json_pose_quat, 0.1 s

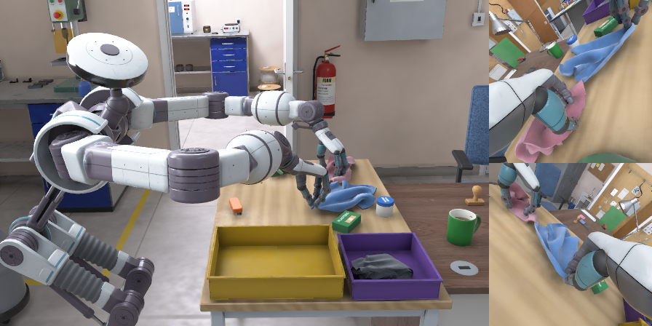R 808 -55 53, 14 3 -99, 96 24 14, 0, tips 20 44 154, 27 64 155, 7 60 153. L 906 239 25, 1 0 -100, -70 71 0, 34, tips 21 -30 153, 30 -85 155, 6 -85 154. Base. Camera 621 -1490 757, -3 93 -37, 100 2 -3
{"right": {"position": [0.808, -0.055, 0.053], "rotation": [0.044, 0.614, 0.786, 0.055], "gripper": 0.000, "thumb": [0.020, 0.044, 0.154], "index": [0.027, 0.064, 0.155], "middle": [0.007, 0.060, 0.153]}, "left": {"position": [0.906, 0.239, 0.025], "rotation": [0.005, -0.379, 0.926, -0.001], "gripper": 0.034, "thumb": [0.021, -0.030, 0.153], "index": [0.030, -0.085, 0.155], "middle": [0.006, -0.085, 0.154]}, "base": [0.000, 0.000, 0.000]}

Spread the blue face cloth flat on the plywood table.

{"right": {"position": [0.798, -0.058, 0.053], "rotation": [0.044, 0.614, 0.787, 0.054], "thumb": [0.025, 0.075, 0.141], "index": [0.029, 0.042, 0.146], "middle": [0.007, 0.054, 0.150]}, "left": {"position": [0.905, 0.240, 0.021], "rotation": [0.002, -0.378, 0.926, 0.002], "gripper": 0.036, "thumb": [0.022, -0.031, 0.153], "index": [0.030, -0.086, 0.154], "middle": [0.007, -0.087, 0.155]}}
